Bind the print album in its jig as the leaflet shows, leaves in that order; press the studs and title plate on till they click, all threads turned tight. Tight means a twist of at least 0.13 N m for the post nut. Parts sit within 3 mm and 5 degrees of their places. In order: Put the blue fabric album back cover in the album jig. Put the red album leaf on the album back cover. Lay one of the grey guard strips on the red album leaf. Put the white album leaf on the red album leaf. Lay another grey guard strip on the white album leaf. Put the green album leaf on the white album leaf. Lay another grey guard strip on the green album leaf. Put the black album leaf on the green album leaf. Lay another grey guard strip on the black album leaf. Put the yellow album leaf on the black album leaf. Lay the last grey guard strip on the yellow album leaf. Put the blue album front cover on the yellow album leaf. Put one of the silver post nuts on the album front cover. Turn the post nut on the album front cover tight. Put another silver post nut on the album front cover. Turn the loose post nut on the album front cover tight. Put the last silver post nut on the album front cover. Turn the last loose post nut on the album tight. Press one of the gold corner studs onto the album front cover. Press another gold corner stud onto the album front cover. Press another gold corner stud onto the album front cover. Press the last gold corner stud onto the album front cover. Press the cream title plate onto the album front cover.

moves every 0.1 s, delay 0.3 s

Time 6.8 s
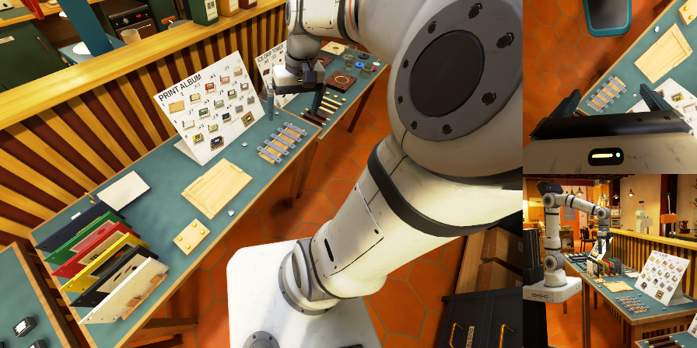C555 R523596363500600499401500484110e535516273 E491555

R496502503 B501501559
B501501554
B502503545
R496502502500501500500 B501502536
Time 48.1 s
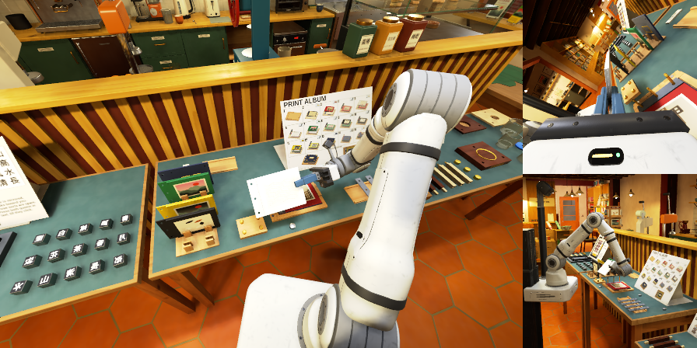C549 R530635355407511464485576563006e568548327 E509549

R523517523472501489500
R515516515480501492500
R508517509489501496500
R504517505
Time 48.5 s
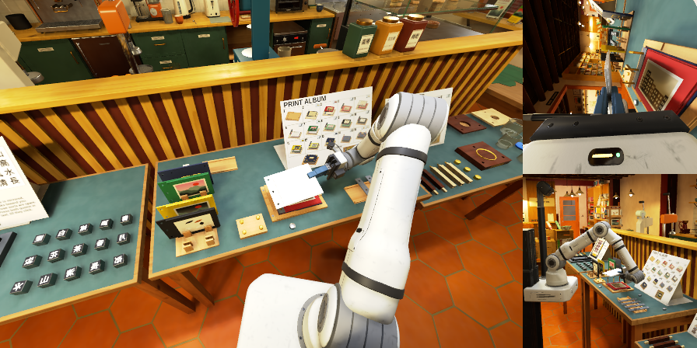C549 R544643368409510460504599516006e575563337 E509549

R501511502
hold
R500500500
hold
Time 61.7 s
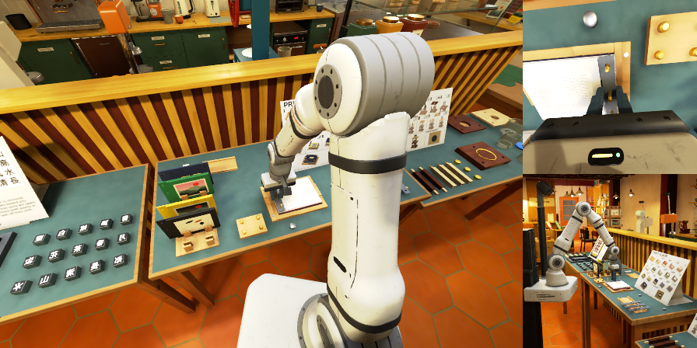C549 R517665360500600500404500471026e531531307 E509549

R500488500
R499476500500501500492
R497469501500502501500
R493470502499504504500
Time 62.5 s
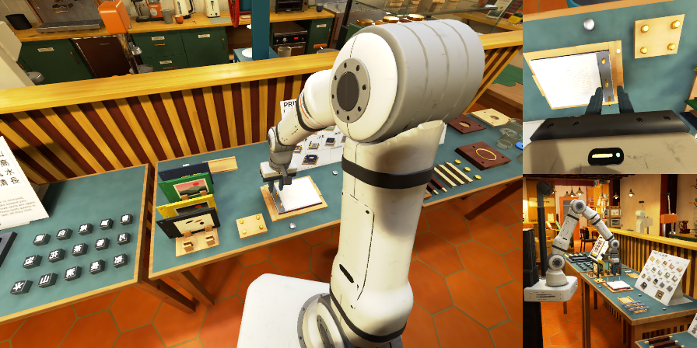C549 R514651361495600499403495477026e533527299 E509549

R465492509481528523500
R466492508479526523500
R466491508476525522500
R467490508473523521500
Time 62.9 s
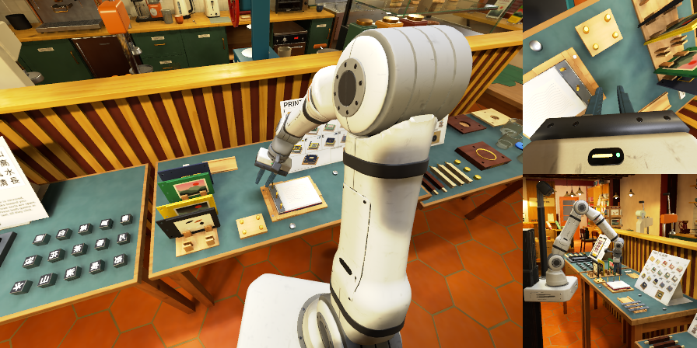C549 R500647364461591487409464521026e536528304 E509549

R467489509471521521500
R467489509470519520500
R469490508468516519500
R471491507467513519500
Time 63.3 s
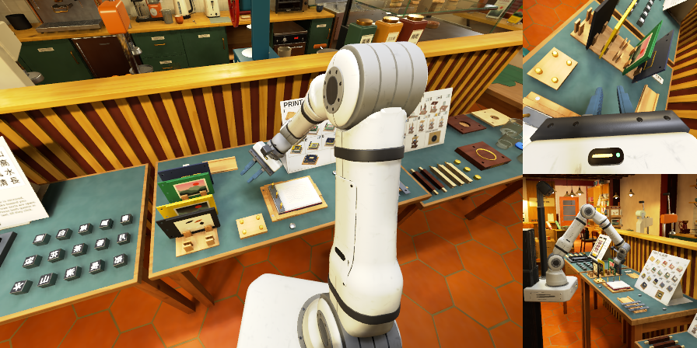C549 R486642367429567478438456565026e536535315 E509549

R475495507467510518500
R478502506469507516500
R481521504480504510500
R484536501
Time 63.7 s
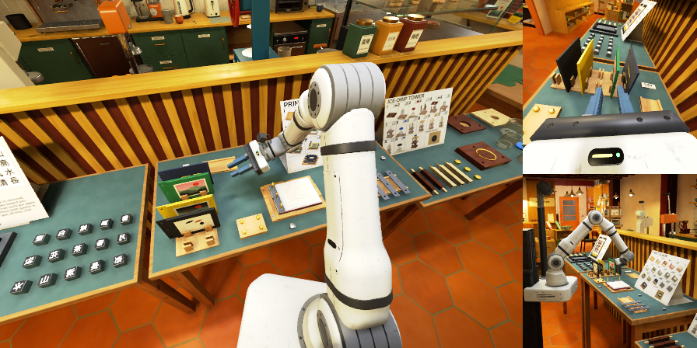C549 R473638371409532472465481592026e535545328 E509549

R483531497
R482518495
R488508496
hold
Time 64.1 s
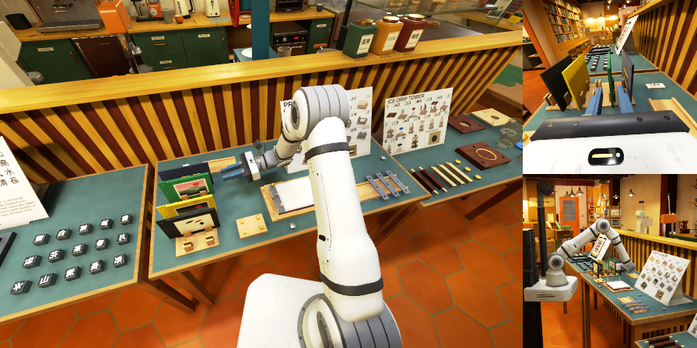C549 R465648372405514471471500596026e530559339 E509549

hold
hold
R491500497
R484501495500500501500
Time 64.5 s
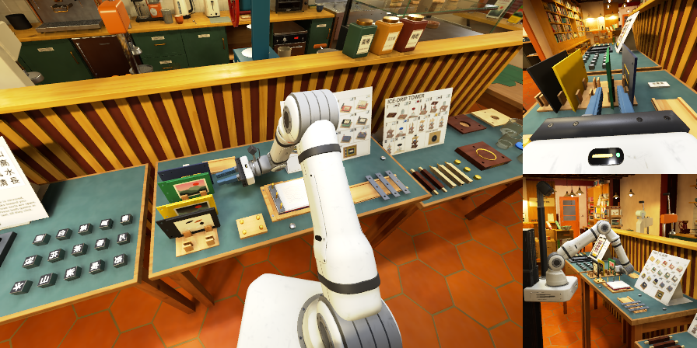C549 R461651371405514472471500596026e526563341 E509549

R481503494
R482503495
R482502495
R484502495
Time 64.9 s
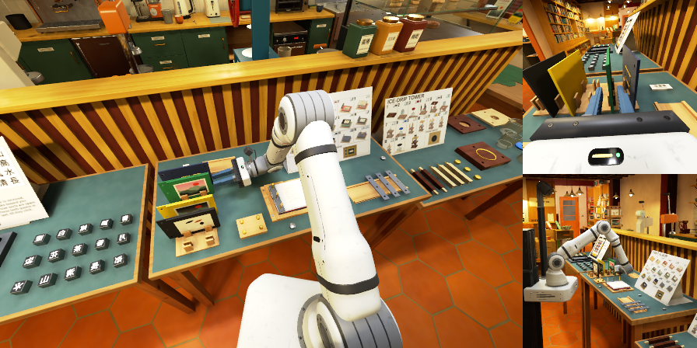C549 R456651370405513471471500596026e524563341 E509549

R491501497
hold
hold
R500500500500500500474
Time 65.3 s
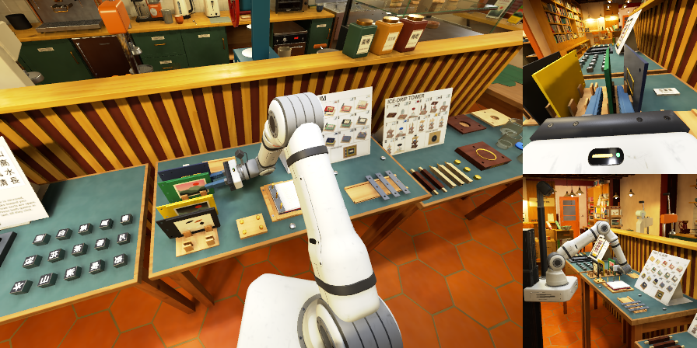C549 R449652368405513471471500596026e519564340 E509549

hold
hold
hold
hold
hold
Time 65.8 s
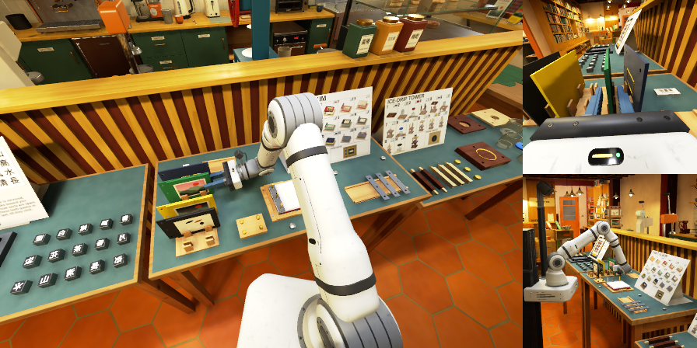C549 R449653368405513472471500596025e519564340 E509549

hold
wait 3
R500490499
R500480499
R500474499
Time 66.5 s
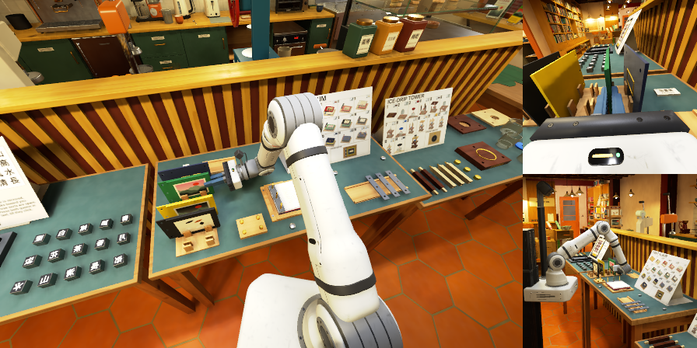C549 R449653368405513472471500596006e519564340 E509549

R501470500
R506462502
R515456504
R531461509
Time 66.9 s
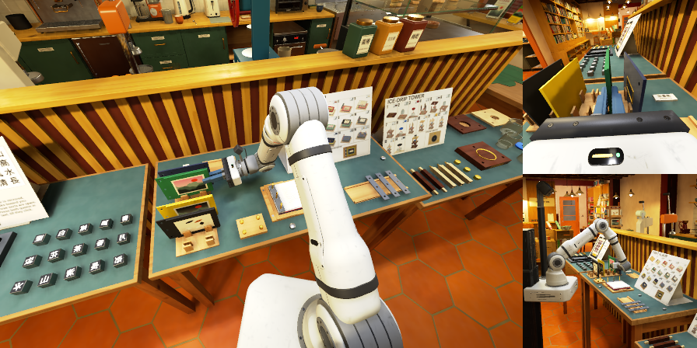C549 R449646368405514472471500596006e520559337 E509549

R547472514
R557485518
R561494519
R563497519
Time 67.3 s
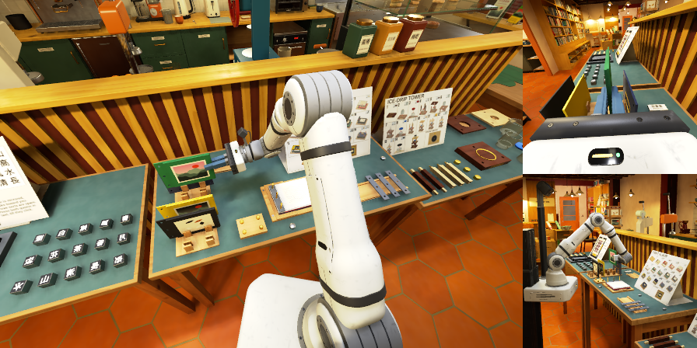C549 R456629370405514472471500596006e526549330 E509549

R562495517499500500500
R553490510493500498500
R544488502485500496500
R540497496474501493500
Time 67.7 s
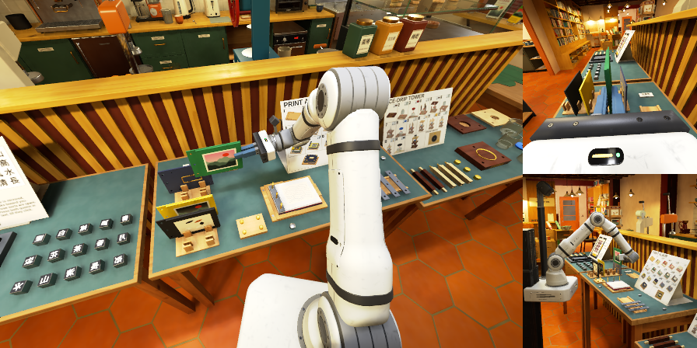C549 R482624378405514472471500596006e541548331 E509549

R540508494466502490500
R543515493462502489500
R545516492462501488500
R547517491462501487500
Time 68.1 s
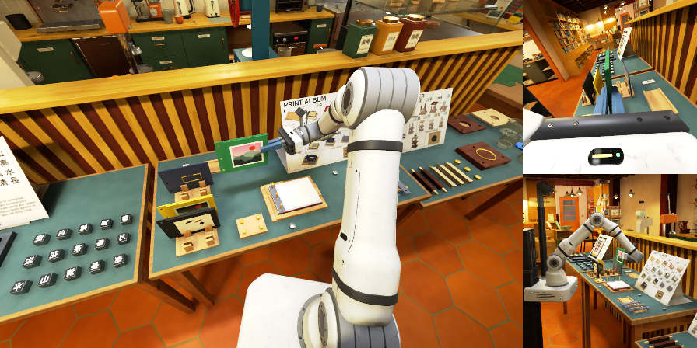C549 R503621380406513470473523593006e552548331 E509549

R546517491462501487500
R545517491463501487500
R544517492464501486500
R539518493467501486500
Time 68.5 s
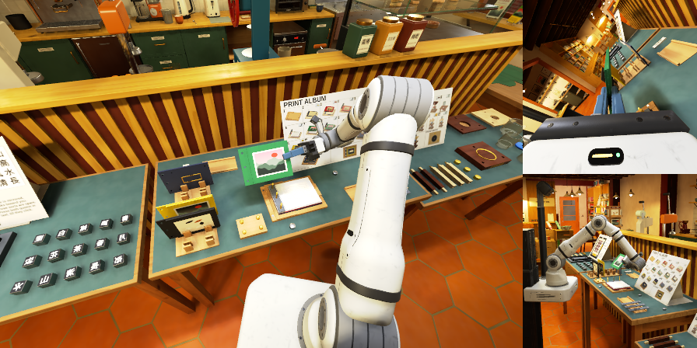C549 R523628376407511465485574565006e562554334 E509549

R533520494472500489500
R521526496483500494500
R509530498
R502527499
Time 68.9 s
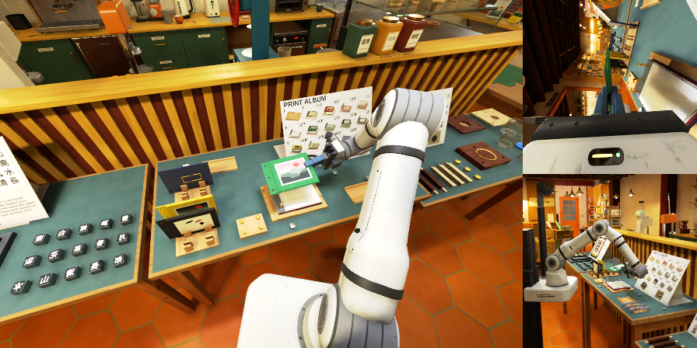C549 R542635373409510461504599517006e573561337 E509549

R500520500
R500511500
hold
hold
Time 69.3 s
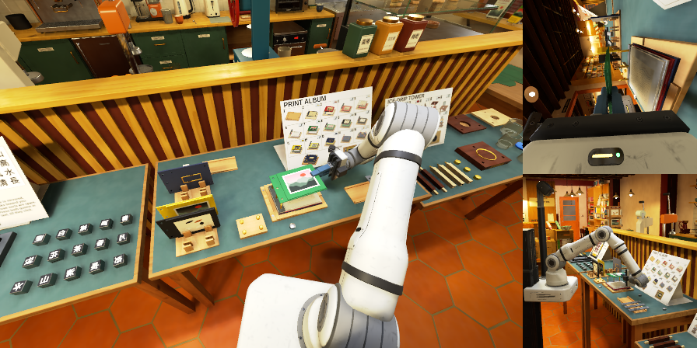C549 R548647372409509459509600502006e578570341 E509549

hold
hold
R500502500
R500503500
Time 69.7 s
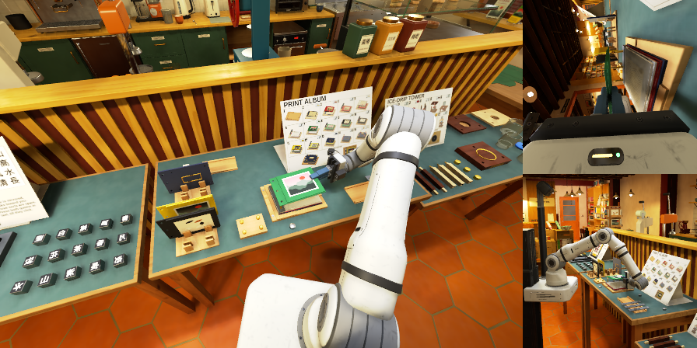C549 R548650372409509459509600502006e579572342 E509549

R500504500501500499500
R499505499
R499505499
R500505500500500499500
R500503500
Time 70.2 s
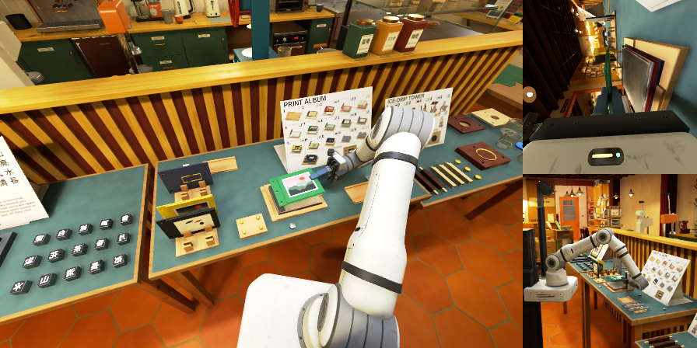C549 R548651372409510459510599503006e579573342 E509549

hold
R500500500
hold
R500500500
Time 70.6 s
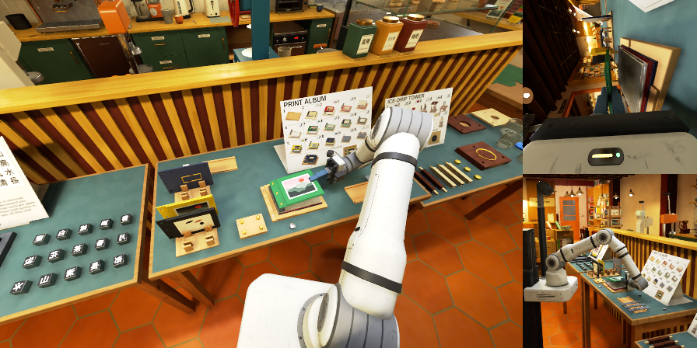C549 R547653372409511459511599503006e579574342 E509549

R500504500500500499500
R500508499501500498500
R499508499501500498500
R499507500501500497500
R500505500
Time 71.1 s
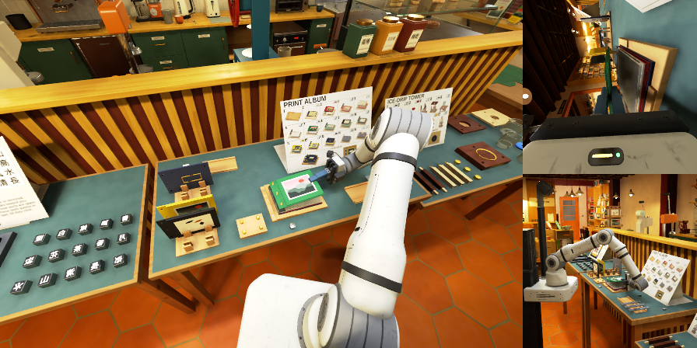C549 R547655372410513459512599503006e579574343 E509549

R500501500500500500518
hold
hold
hold
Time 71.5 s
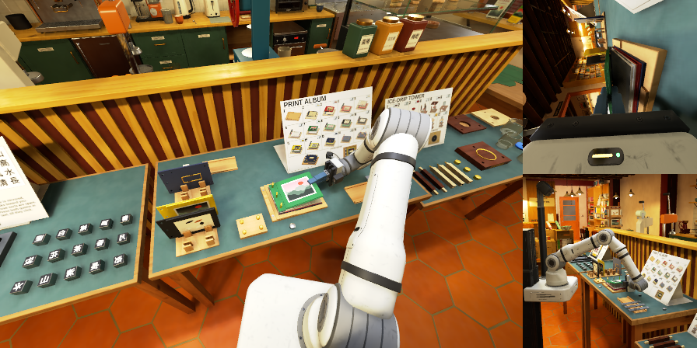C549 R547657372410516459515599505006e579574343 E509549

hold
hold
R500500499500500499500
R502501500501500496500
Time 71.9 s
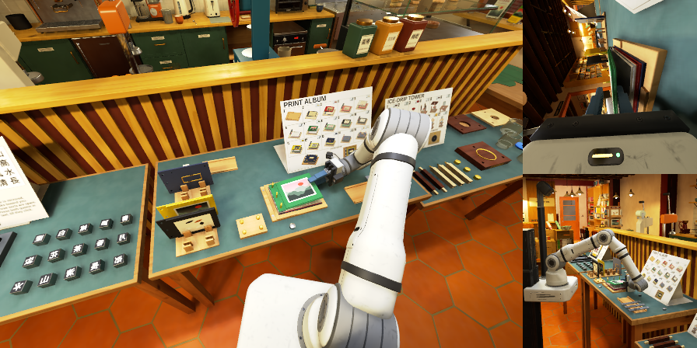C549 R547657372410515459515599504024e579575343 E509549

R504501501502500493500
R506502502503500490500
R507502502504500487500
R508501502504500485500
R509501502505500485500
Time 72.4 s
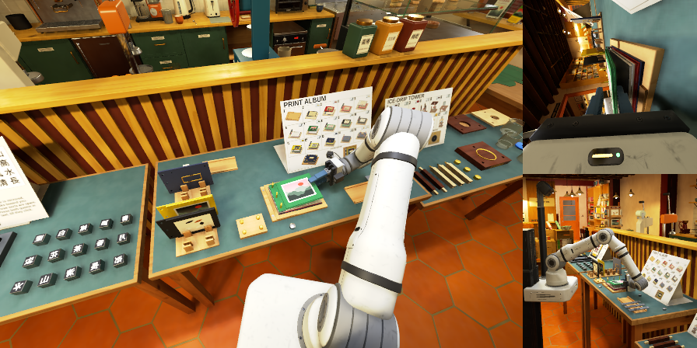C549 R548658372411521460520598506024e578573342 E509549

R508502502505500486500
R507503502504499487500
R507502502502499491500
R506501503501500495500
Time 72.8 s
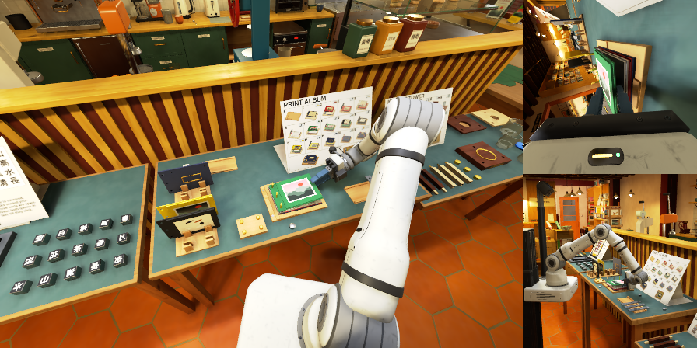C549 R551659373417541462540591512024e577565338 E509549

R504501502501500497500
hold
hold
hold
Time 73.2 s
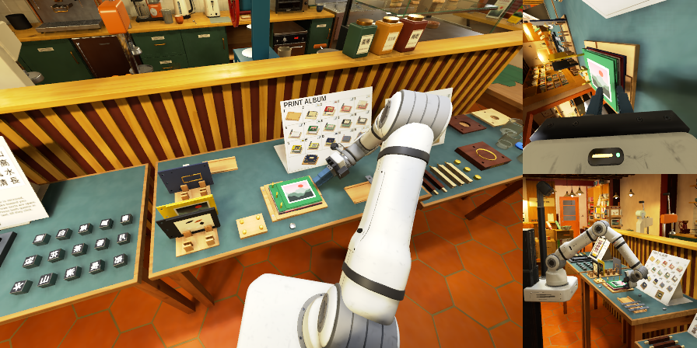C549 R554660374424554463552584515024e575561336 E509549

R506492502
R512485504500500500512
R518479504501501496500
R524478502504501491500
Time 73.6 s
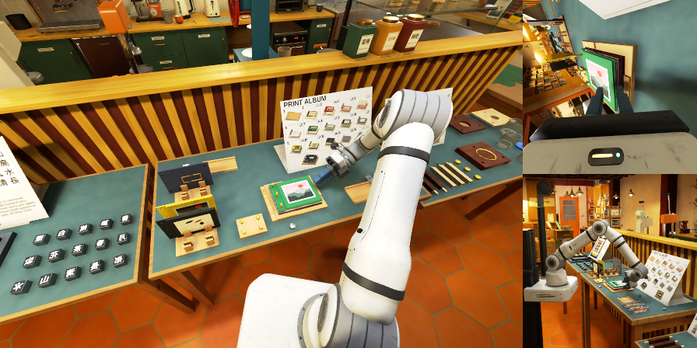C549 R555660374425555463553583516024e575561336 E509549

R540487500508501483500
R557499500510501476500
R566504501511502472500
R568504501512502470500
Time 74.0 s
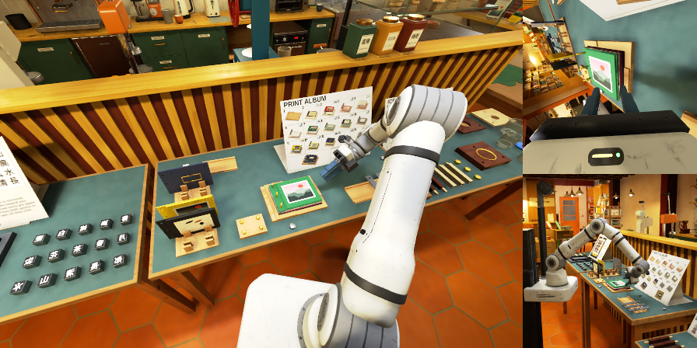C549 R562652375428561465559579518036e576556331 E509549

R569503501513502470500
R569503501513502471500
R561505502512501473500
R550507502511501476500
